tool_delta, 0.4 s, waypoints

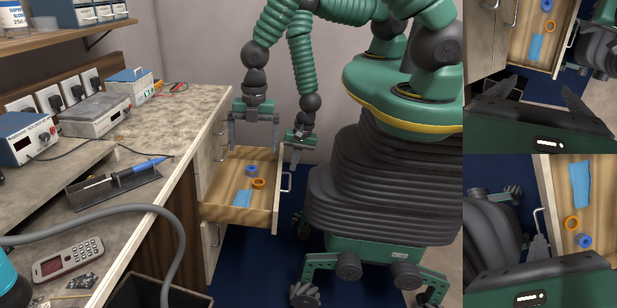R 221 599 891, -12 99 3, -97 -13 19, 0. L 55 413 722, 0 100 0, 98 0 -18, 109. Base. Camera 713, -1 52 86, 100 2 0

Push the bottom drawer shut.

R500524536492500500501 L497508477499500500501 B500500500
